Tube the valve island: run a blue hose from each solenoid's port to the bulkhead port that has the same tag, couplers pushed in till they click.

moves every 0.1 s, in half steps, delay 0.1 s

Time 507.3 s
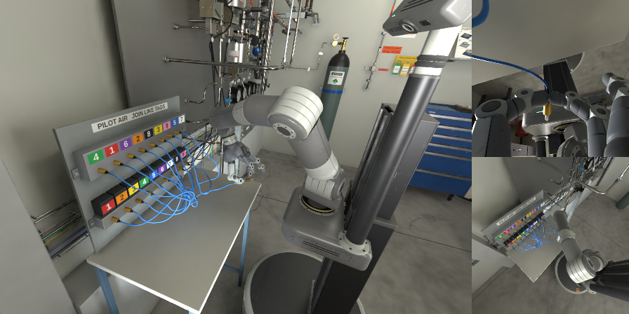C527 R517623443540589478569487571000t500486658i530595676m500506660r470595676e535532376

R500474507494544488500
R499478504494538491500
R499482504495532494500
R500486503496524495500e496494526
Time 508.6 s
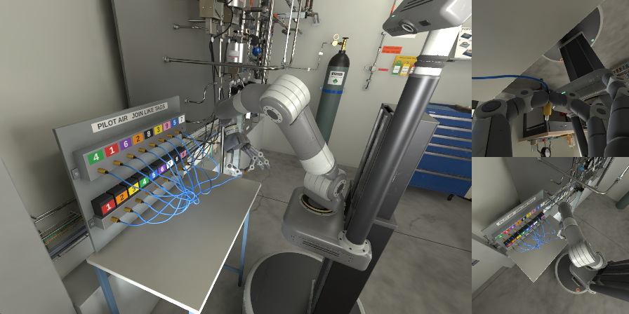C527 R517617444536583458589483541000t500486658i530595676m500506660r470595676e533528388

Re522516504
Re521516505
Re521518505
R500500500e521518505
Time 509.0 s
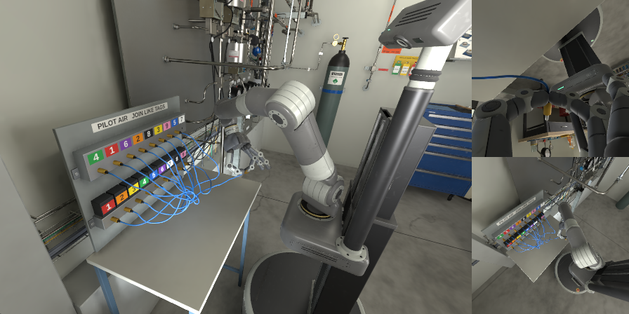C527 R517616444535584458589483541000t500486658i530595676m500506660r470595676e537532389

Re516516505
R500502500
hold
hold
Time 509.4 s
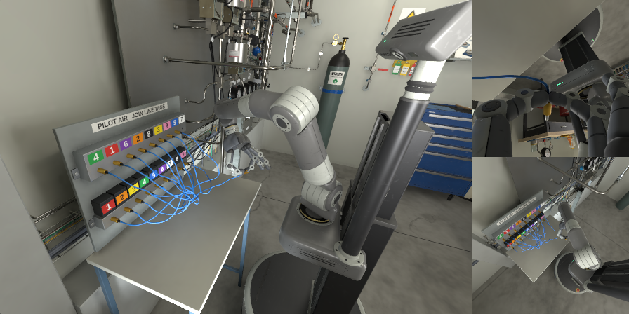C527 R517617444536584458589483541000t500486658i530595676m500506660r470595676e540535390

R502500501
hold
hold
R496498502498510499500
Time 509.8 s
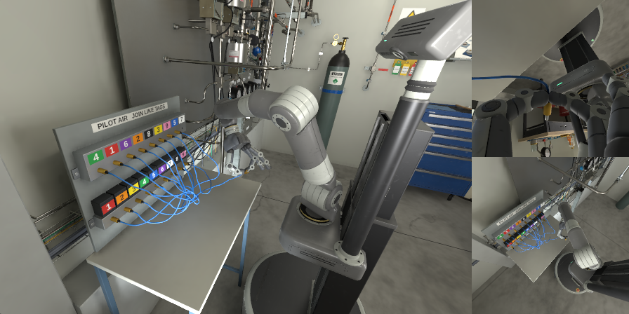C527 R517617444536584458589483541000t500486658i530595676m500506660r470595676e540535390

R491494506498520496500
R486490509499528494500
R482488511498536493500
R479486515495542489500
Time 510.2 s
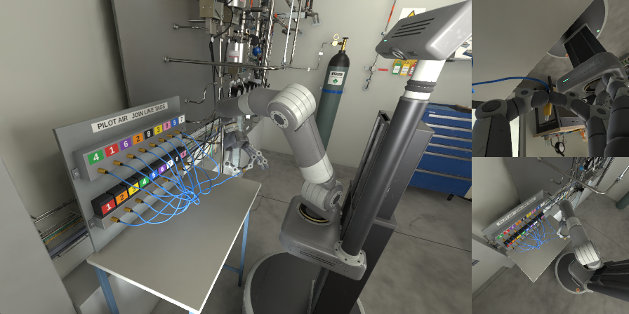C527 R514615445531582452594480526000t500486658i530595676m500506660r470595676e539534394

R478484516494548488500
R475482514494550488500
R475482514494550488500
R474482516493550485500e510496537
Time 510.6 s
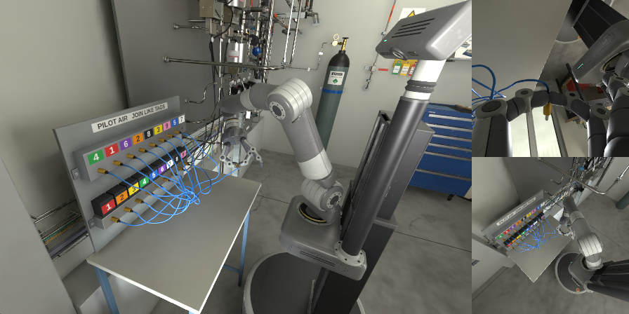C527 R509611448518577439595471492000t500486658i530595676m500506660r470595676e540532405

R475482514493550485500e511496535
R473482513492550484500e514492535
R473480513489548485500e512490534
R473480513486548482500e511494533
